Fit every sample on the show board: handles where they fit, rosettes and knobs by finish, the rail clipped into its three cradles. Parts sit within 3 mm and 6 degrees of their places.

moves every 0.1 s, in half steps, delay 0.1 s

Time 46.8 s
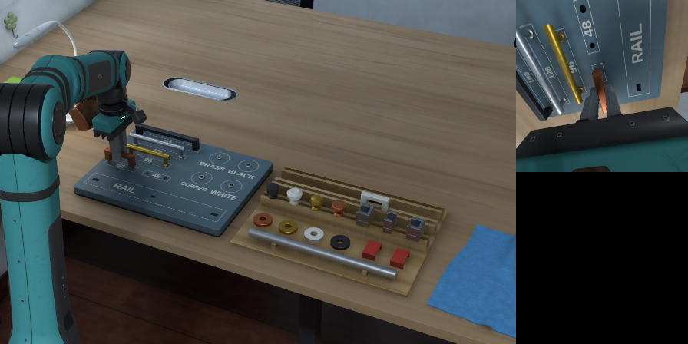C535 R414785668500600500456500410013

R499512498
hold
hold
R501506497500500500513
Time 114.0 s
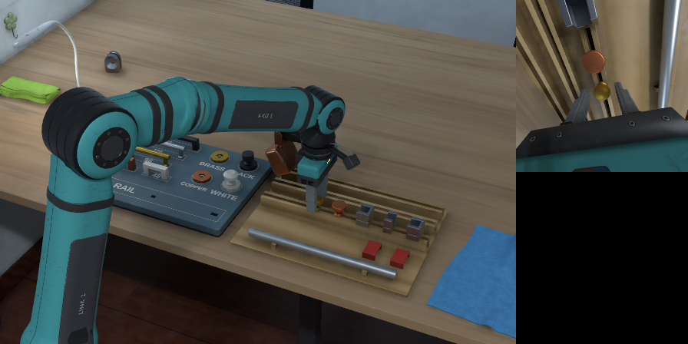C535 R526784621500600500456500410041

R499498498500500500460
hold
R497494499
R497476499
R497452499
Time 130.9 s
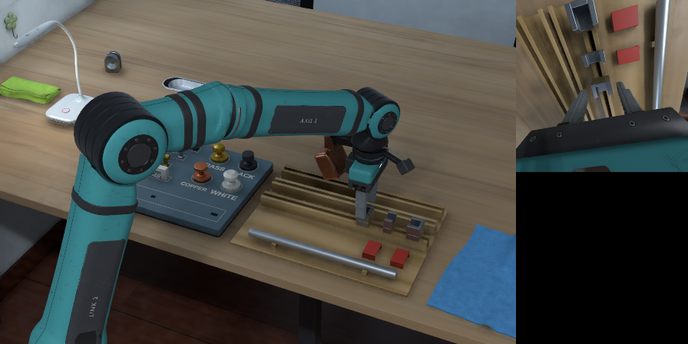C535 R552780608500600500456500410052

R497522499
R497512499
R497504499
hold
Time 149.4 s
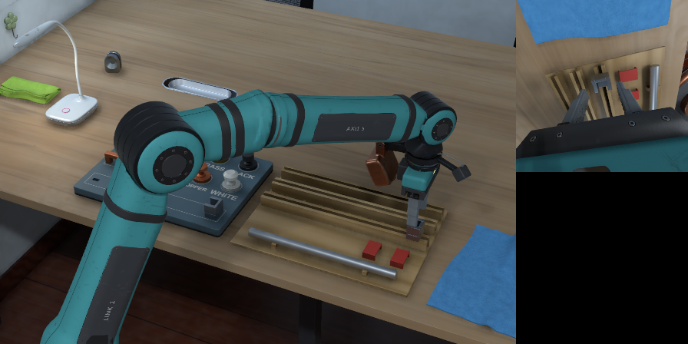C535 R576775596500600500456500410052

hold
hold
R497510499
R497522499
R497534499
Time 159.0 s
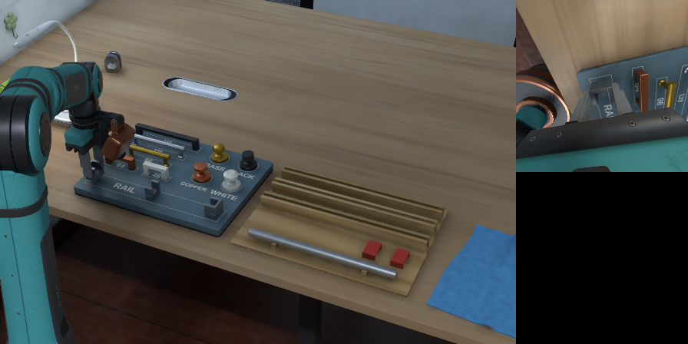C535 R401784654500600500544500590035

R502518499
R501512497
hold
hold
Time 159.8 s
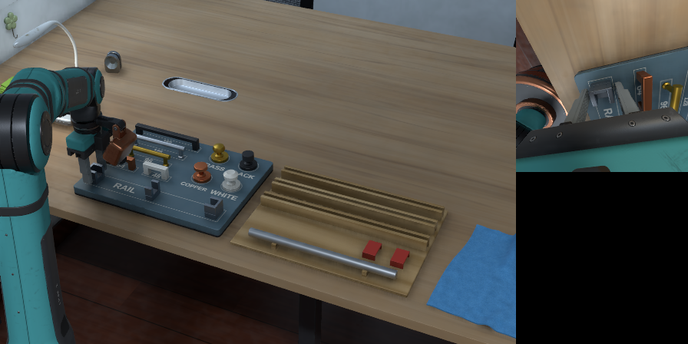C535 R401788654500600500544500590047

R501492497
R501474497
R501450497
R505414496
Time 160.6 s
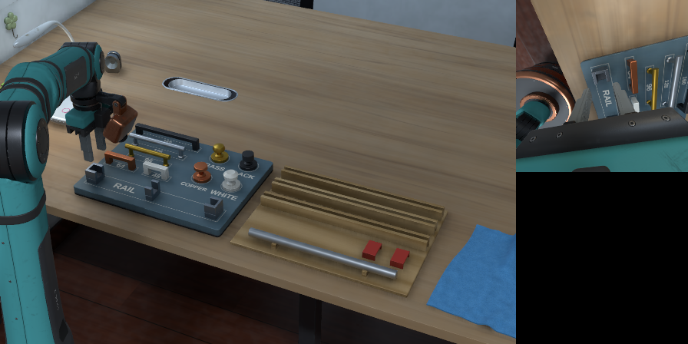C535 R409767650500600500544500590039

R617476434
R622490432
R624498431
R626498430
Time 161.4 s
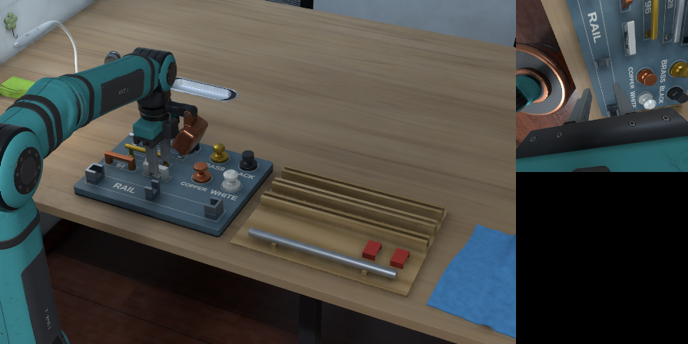C535 R447765629499600500544500590039

R624500431
R626500430
R625500428
R625500428
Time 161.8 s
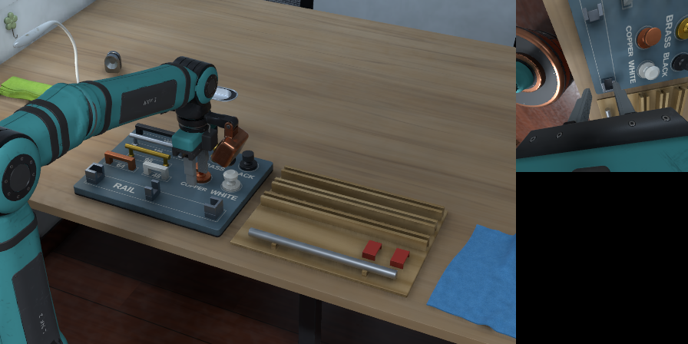C535 R468765618499600501544500590039

R623500429
R624498431
R624500431
R619504433
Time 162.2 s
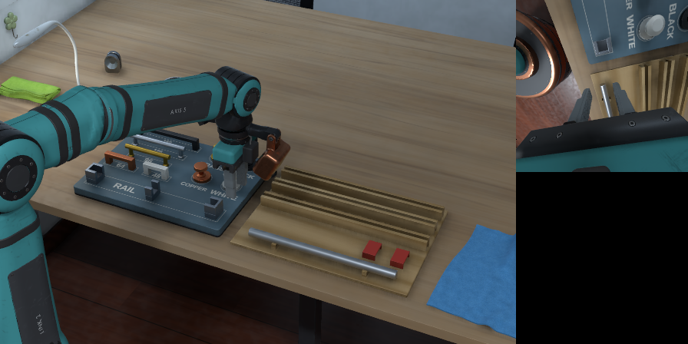C535 R489765606499600501544500590039

R610514438
R590530447
R567544460
R541554475
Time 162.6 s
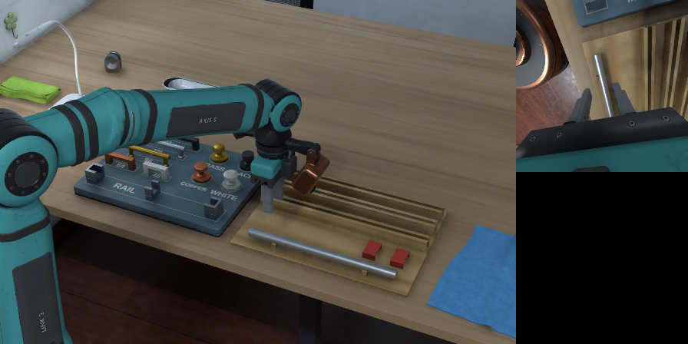C535 R505769597499600501544500590039

R521554488
R506542495
R501530497
hold
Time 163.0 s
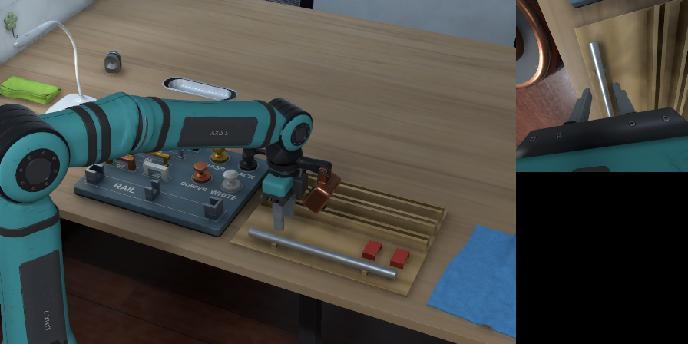C535 R508778596500600500544500590039

hold
hold
R497498499
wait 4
R496496500
hold
hold
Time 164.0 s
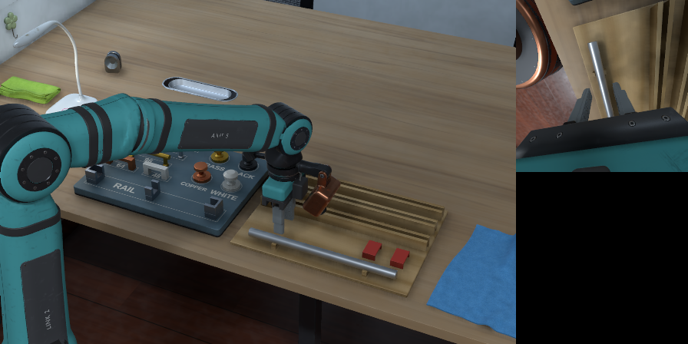C535 R508779596500600500544500590039

R497498499
hold
hold
R515498490
R535502481
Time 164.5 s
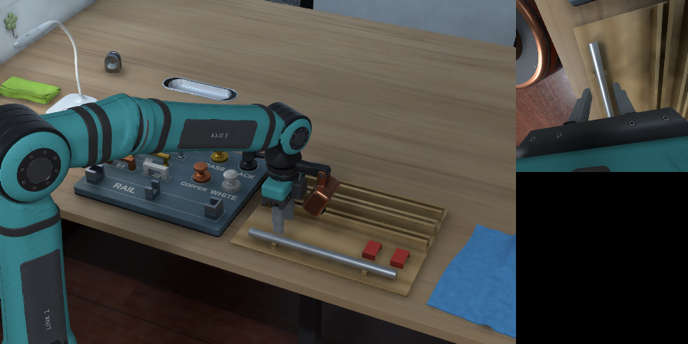C535 R508779596500600500544500590039

R560516468
R572532465
R558550469
R538558482
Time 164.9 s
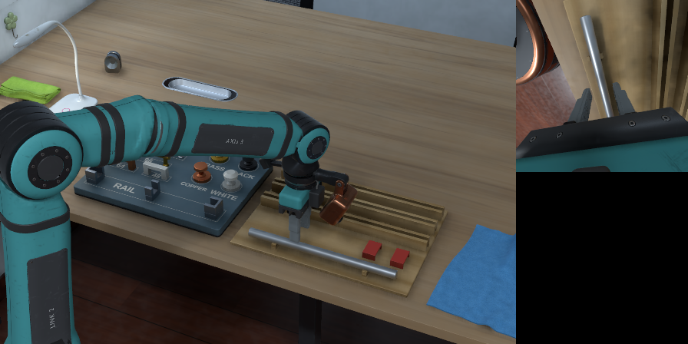C535 R519783591499600500544500590039

R515552490
R503538496
R499520498
R497508499
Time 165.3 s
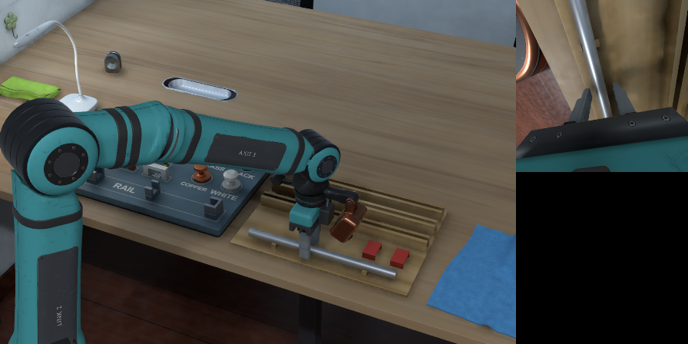C535 R521791590500600500544500590039

hold
hold
R499498498499500498461
hold
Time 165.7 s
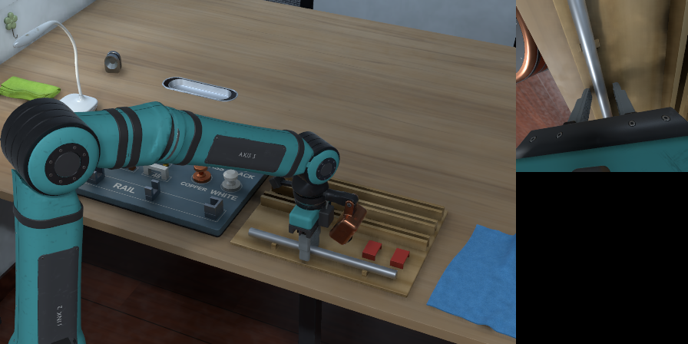C535 R521792590500600500544500590027

hold
hold
R497494499
R497474499
R494450501
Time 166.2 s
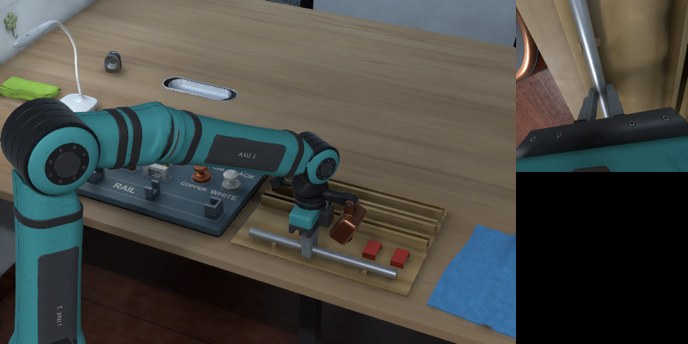C535 R521791590500600500544500590018

R475422512
R451410526
R417426545
R394454556
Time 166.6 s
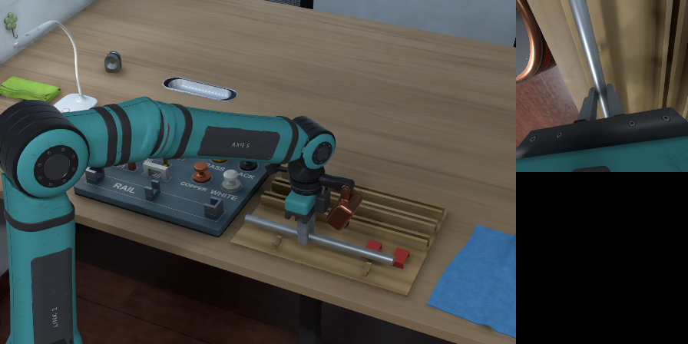C535 R516780592501600500544500590018

R378480564
R372492567
R371496568
R371496569
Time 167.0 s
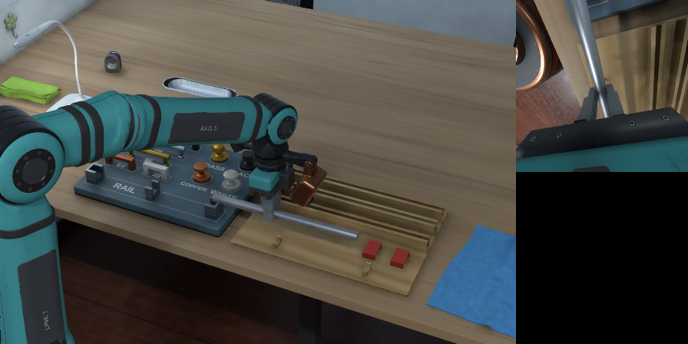C535 R497776603501600499544500590018

R370498570
R370500570
R370498570
R371498569
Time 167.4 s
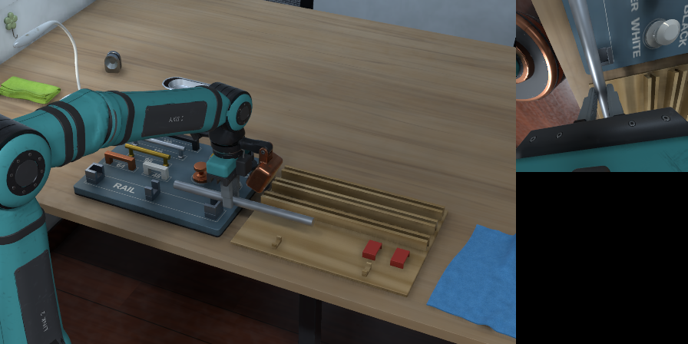C535 R475776615501600499544500590018

R371498569
R371500569
R375498568
R382498564
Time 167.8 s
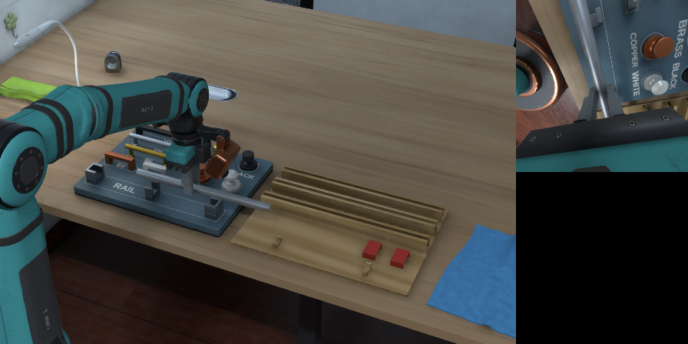C535 R451776628501600499544500590018

R396498555
R408500549
R424502541
R441504533
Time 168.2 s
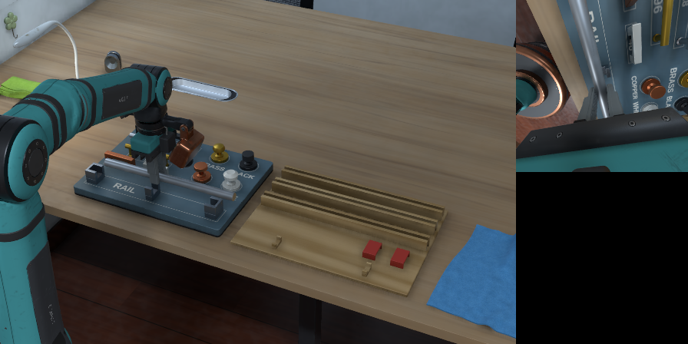C535 R437776636501600499544500590018

R460508522
R477510511
hold
hold
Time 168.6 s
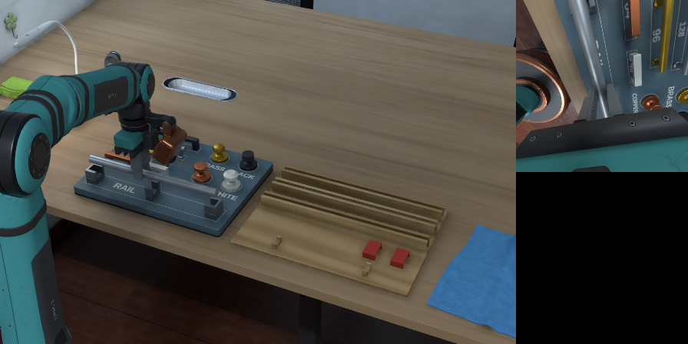C535 R430778640501600500544500590018

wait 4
R501498497
R503498496
hold
R501498497
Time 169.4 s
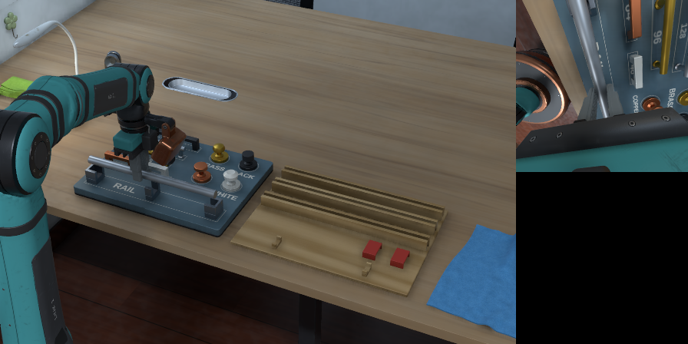C535 R430778640500600500544500590018

hold
hold
R500504500
R500510500
R500516500
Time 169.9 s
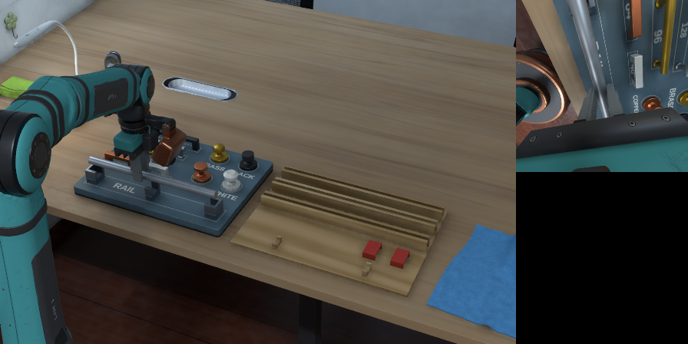C535 R430779640500600500544500590018

R499518498
R499520498
R499524498
R500526500
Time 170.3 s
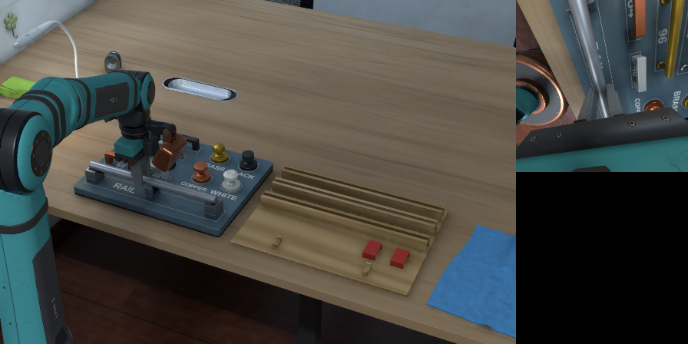C535 R430783640500600500544500590018

R501528497
R501518497
R501508497
hold
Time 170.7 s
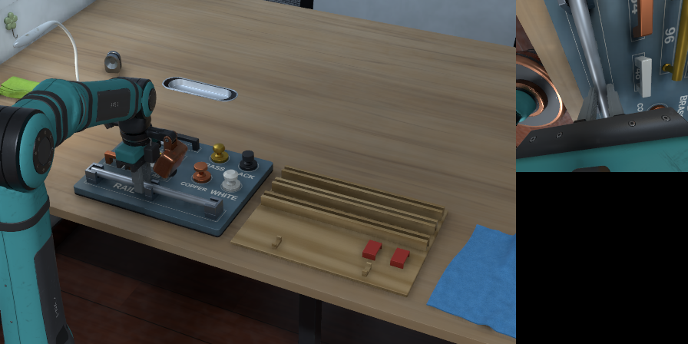C535 R430786640500600500544500590018

R499504498499500498500
hold
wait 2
R499504498500500500513
hold
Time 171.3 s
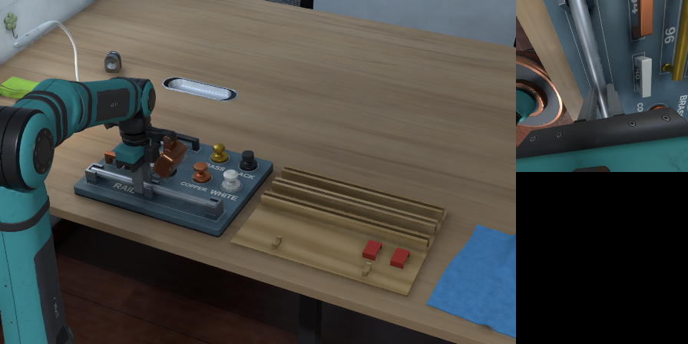C535 R430786640501600500544500590024

hold
hold
R501484497
R501462497
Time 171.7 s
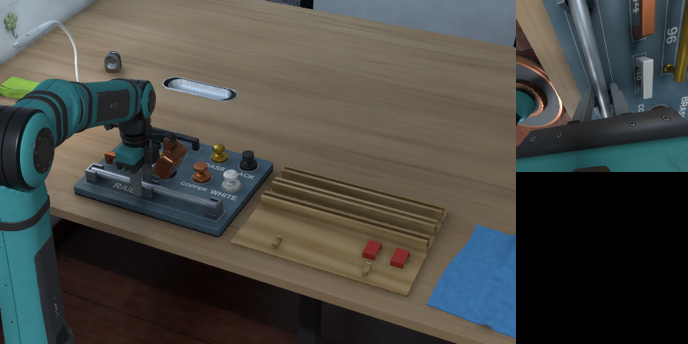C535 R430787640501600500544500590031

R511434495
R529410486
R561412475500500500526
R592434462
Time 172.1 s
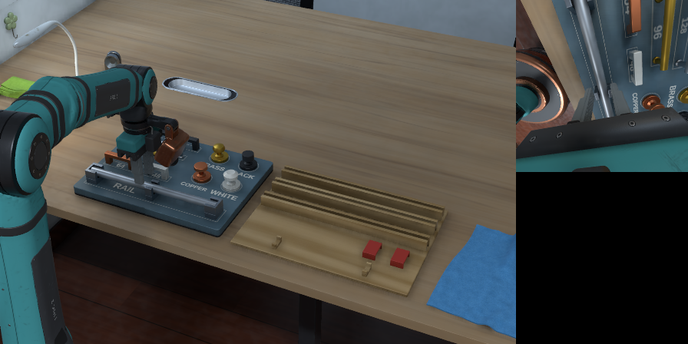C535 R436773637501600500544500590050

R617464452
R629486446
R633496444
R634498441
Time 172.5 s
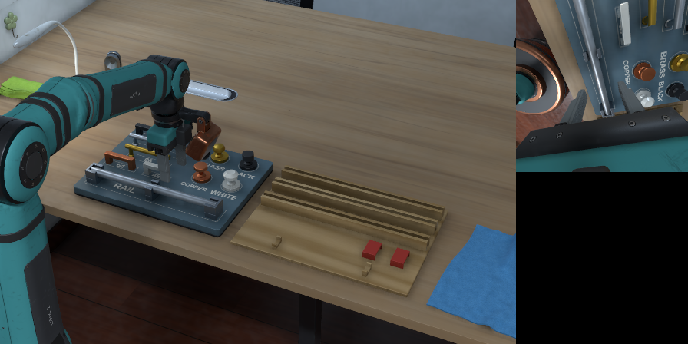C535 R455770630500600500544500590057

R632498442
R635498443
R633500444
R635500443
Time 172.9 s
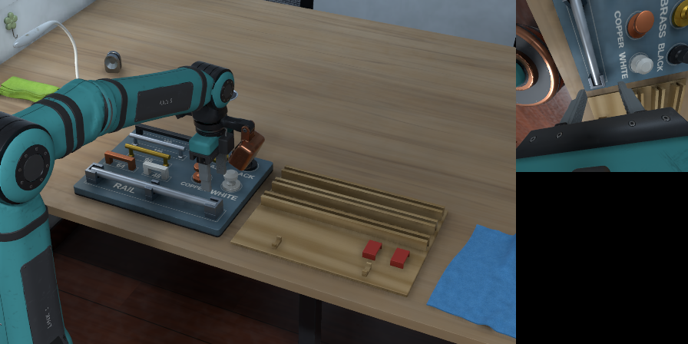C535 R477770621500600500544500590057

R633500444
R635498443
R635500443
R635500443
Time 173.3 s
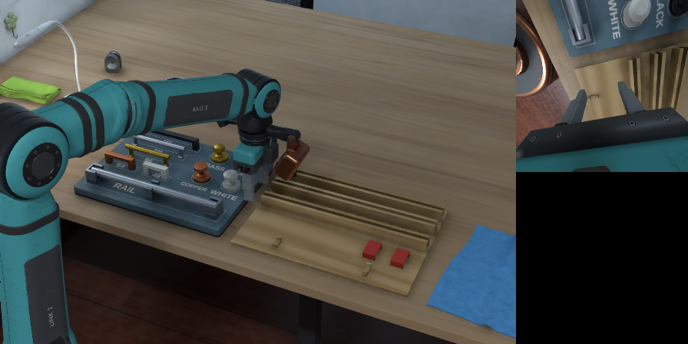C535 R500770612500600500544500590057

R633500444
R633498444
R633498444
R633498444500500500500
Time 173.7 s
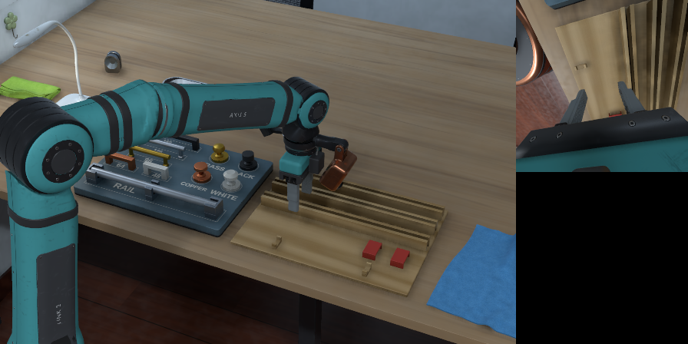C535 R522770603500600500544500590057

R629500446
R626504448
R613512454
R596524460
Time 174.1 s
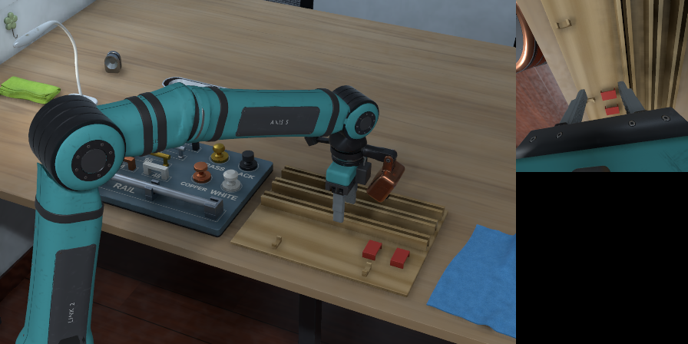C535 R544771594499600500544500590057

R570538470
R544546481
R524544490
R508534494
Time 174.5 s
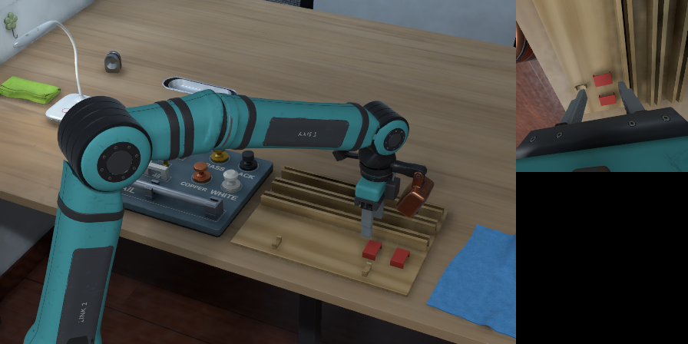C535 R553778590499600500544500590057

R503524496
hold
hold
hold
